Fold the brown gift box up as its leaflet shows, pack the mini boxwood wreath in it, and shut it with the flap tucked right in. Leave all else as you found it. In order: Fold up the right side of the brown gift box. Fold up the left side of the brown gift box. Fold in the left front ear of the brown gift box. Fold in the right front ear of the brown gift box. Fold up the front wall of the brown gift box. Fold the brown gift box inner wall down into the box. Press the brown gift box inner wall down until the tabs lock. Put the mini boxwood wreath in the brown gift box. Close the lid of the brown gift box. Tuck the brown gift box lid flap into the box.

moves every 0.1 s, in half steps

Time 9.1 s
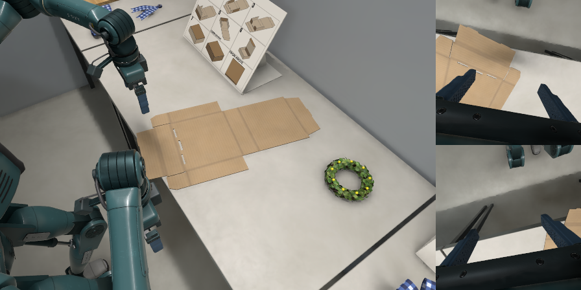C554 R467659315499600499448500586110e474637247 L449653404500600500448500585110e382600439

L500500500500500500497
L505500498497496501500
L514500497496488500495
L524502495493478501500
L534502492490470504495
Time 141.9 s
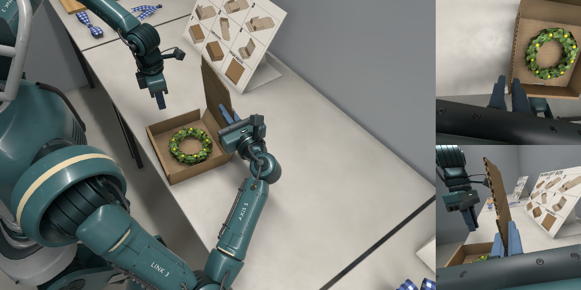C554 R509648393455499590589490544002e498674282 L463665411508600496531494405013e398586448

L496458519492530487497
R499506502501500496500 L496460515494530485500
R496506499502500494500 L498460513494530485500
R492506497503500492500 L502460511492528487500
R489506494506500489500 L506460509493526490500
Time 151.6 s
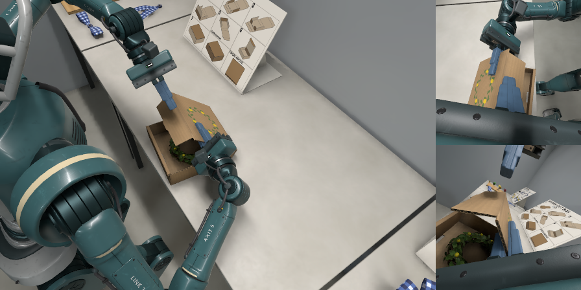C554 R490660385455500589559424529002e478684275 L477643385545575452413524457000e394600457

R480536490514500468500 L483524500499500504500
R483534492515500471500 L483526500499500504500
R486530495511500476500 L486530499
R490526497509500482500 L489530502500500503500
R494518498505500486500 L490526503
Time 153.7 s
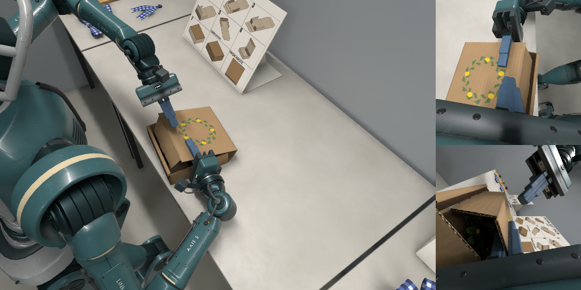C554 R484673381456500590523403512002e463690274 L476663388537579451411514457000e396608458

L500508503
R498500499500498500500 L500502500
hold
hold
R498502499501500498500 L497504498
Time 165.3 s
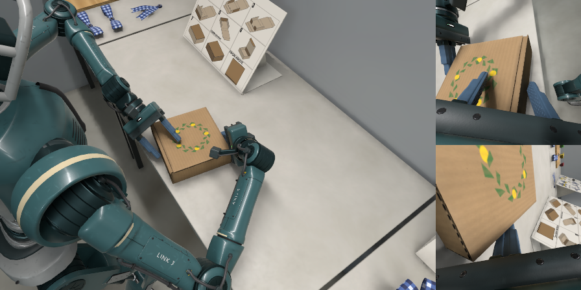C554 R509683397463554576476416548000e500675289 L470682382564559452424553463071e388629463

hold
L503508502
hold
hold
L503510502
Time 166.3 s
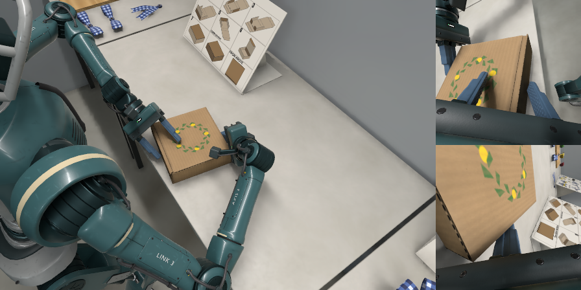C554 R509683397463554576476416548000e500675289 L470682382565558452424554463071e387630463

R502502501 L502508501
R503502502 L500506500
R505500504 L498502499e506490499
R508500503 L495496496
R508500503 L492492497
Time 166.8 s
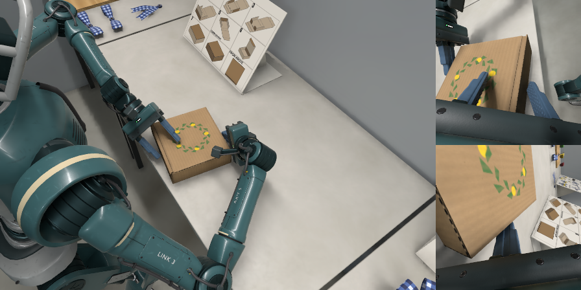C554 R511683398462554575476416548000e500675290 L470681382565559453424553463070e388629463

R508498503 L492490497
hold
hold
hold
R506492492500500500514 L496488505499500502504
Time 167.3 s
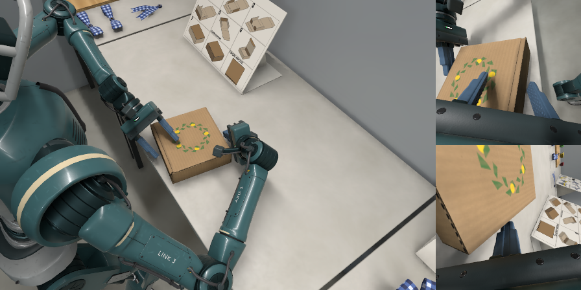C554 R511683398462554575477416548000e500675291 L469680382565560452424553462070e387628463

R512482484500500500524 L492476511499500504513
R518470476 L488466516500500507500
R520464470500500500531 L484458521498500509508
R521462468 L481452526498500509500
R520464467500500500529 L480452530500500510505e471396488
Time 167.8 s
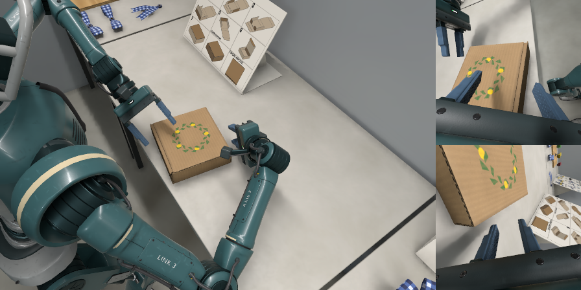C554 R517674390463554575477416548040e503671287 L465669388560563452420547462095e383612464

R520462467 L480458530499500512500
R520464467500500500526 L483460532497498510505
R517464468 L487460538497498510500
R515468466500500500524 L487462540498498513505
R517470468 L486464542498500513500
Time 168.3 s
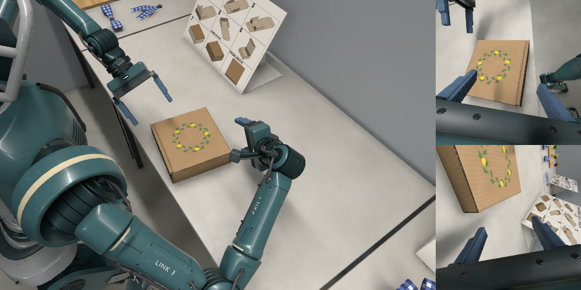C554 R521664381463554576476416548084e505665281 L460658398554569452417537459106e372597462

R517470468500500500523 L487464548498500513503
R513472467 L488466549498500513500
R511474468500500500515 L490468550498500513500
R508482476e499494492 L494476541497500510500
R506486482 L496482532497498508500
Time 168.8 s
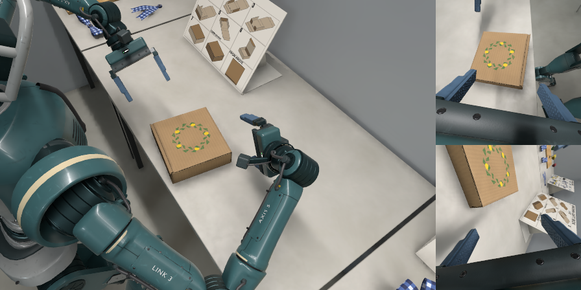C554 R525657373463554576476416548110e505661276 L458650410546573450413527459109e363602464

R503494490 L498492516
L499498504502500501500
hold
hold
hold
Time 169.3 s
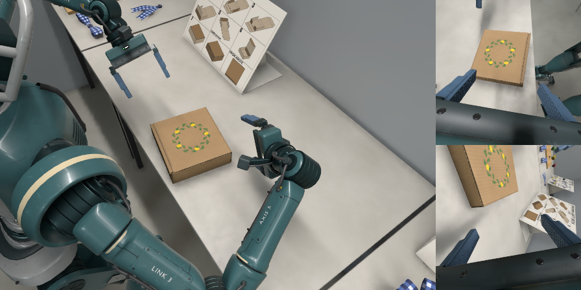C554 R525657372463554576476416548110e505661276 L458649412546574450413526458109e362602464

hold
hold
hold
hold
hold
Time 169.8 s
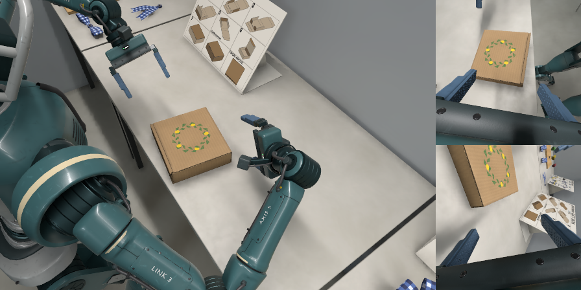C554 R525657372463554576476416548110e505661276 L458649412546574450413526458109e362602464

done
